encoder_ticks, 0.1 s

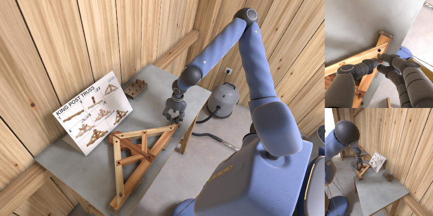R joints 132 34 -113 136 -68 24 -17, 520 -121 137, 1 -2 -100, -89 -46 0, 0, tips 0 -11 176, 15 14 179, -15 6 176. Torso joints 648. Base. Camera 191 523 1024, 36 -56 -74, -78 -62 10
3545,2430,763,3601,1274,2320,1853,0,0,-11,176,15,14,179,-15,6,176,648,0,0,2048

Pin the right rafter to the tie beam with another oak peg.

3534,2424,756,3590,1271,2326,1843,0,0,-6,174,15,3,175,-15,6,176,647,0,0,2048
